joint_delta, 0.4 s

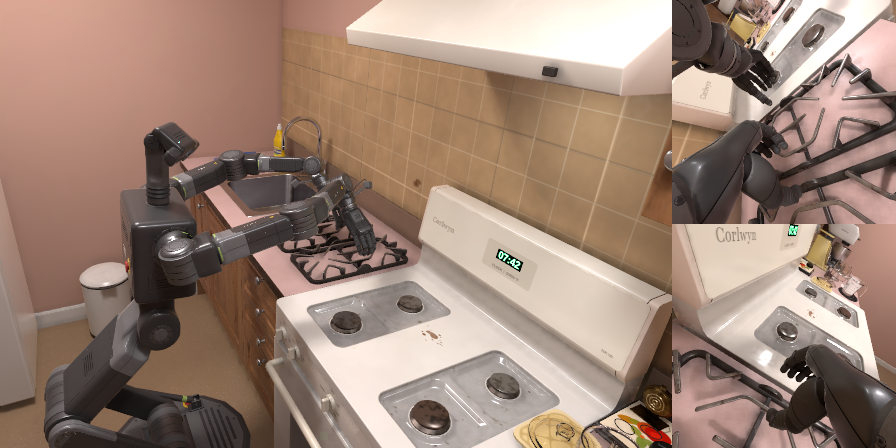R joints 107 5 -102 50 74 -102 129, 653 -127 1013, 21 9 -97, 8 -99 -8, 56, tips 15 12 124, 21 83 126, 4 82 125, -13 83 121, -27 85 109. L joints 106 22 -95 60 114 -63 -48, 632 69 1018, 19 10 -98, -19 98 6, 56, tips 15 -11 124, 21 -82 126, 4 -82 125, -13 -83 121, -28 -85 109. Torso joints 255. Base. Camera -152 -1342 1756, 45 79 -42, 88 -47 5

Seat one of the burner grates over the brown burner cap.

R462481498468488517529500t500500500i500500500m500500500r500500500l500500500 L447427532381511463354499t500500500i500501500m500500499r500500500l500500500 T502 B500500500
